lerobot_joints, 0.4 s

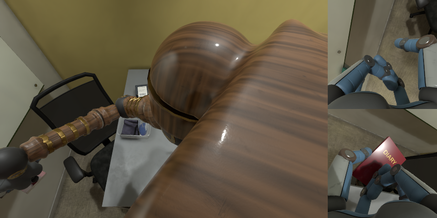R joints 31 48 -84 121 25 -97 158, 639 42 370, 52 16 -84, 10 -99 -12, 82, tips 0 -49 186, -25 0 113, -1 53 186, 14 0 154. L joints 30 -4 -22 140 4 -104 80, 559 286 335, 53 0 -85, -4 -100 -2, 107, tips 0 52 179, -26 0 113, 0 -74 179, 14 0 154. Torso joints 530. Base. Head -66 54. Camera 66 -67 1014, 24 -54 -81, -91 -41 0
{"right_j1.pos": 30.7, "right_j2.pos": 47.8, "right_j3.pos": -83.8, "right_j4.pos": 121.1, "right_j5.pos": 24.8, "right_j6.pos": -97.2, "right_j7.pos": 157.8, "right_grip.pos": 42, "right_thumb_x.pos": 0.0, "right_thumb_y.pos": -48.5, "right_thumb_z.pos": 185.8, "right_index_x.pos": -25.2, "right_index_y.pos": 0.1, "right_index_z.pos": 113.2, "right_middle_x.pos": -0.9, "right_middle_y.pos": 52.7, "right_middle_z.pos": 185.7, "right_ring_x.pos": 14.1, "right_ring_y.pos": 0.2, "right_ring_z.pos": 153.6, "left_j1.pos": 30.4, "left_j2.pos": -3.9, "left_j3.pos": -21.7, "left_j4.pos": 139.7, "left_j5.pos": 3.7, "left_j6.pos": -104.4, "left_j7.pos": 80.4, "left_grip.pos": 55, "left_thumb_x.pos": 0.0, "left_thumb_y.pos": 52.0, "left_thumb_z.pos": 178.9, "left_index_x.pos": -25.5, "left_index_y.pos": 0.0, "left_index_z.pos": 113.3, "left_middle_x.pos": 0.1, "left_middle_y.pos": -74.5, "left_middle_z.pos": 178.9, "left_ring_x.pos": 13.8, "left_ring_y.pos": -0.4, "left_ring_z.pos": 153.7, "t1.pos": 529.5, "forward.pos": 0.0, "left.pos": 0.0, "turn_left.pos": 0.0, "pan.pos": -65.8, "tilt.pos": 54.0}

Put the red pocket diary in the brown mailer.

{"right_j1.pos": 25.6, "right_j2.pos": 45.9, "right_j3.pos": -86.5, "right_j4.pos": 125.4, "right_j5.pos": 26.6, "right_j6.pos": -102.5, "right_j7.pos": 159.5, "right_grip.pos": 34, "right_thumb_x.pos": 0.0, "right_thumb_y.pos": -44.2, "right_thumb_z.pos": 185.0, "right_index_x.pos": -25.8, "right_index_y.pos": 0.1, "right_index_z.pos": 113.5, "right_middle_x.pos": -0.2, "right_middle_y.pos": 46.6, "right_middle_z.pos": 184.6, "right_ring_x.pos": 16.2, "right_ring_y.pos": 0.2, "right_ring_z.pos": 152.1, "left_j1.pos": 30.4, "left_j2.pos": -3.9, "left_j3.pos": -21.7, "left_j4.pos": 139.6, "left_j5.pos": 3.7, "left_j6.pos": -104.3, "left_j7.pos": 80.4, "left_grip.pos": 55, "left_thumb_x.pos": 0.0, "left_thumb_y.pos": 52.0, "left_thumb_z.pos": 178.9, "left_index_x.pos": -26.2, "left_index_y.pos": 0.0, "left_index_z.pos": 114.1, "left_middle_x.pos": 0.1, "left_middle_y.pos": -75.1, "left_middle_z.pos": 179.0, "left_ring_x.pos": 15.6, "left_ring_y.pos": -0.4, "left_ring_z.pos": 152.2, "t1.pos": 530.4, "forward.pos": 0.1, "left.pos": 0.0, "turn_left.pos": 0.0, "pan.pos": -65.7, "tilt.pos": 54.0}
